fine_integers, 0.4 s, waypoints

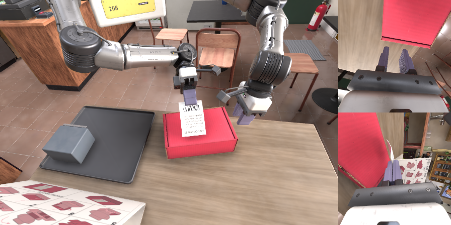R 516 119 1036, 88 -14 -45, 45 -7 89, 0. L 603 259 1007, 0 -18 -98, -99 15 -2, 28. Camera 917 -16 1434, -68 10 -72, 23 97 -8
51614,11910,103613,16416,13970,8568,1,60317,25873,100704,19575,-22913,2054,2811

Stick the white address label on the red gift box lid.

51510,11928,101315,16418,13980,8587,0,59374,21775,100420,19838,-23228,1547,2810
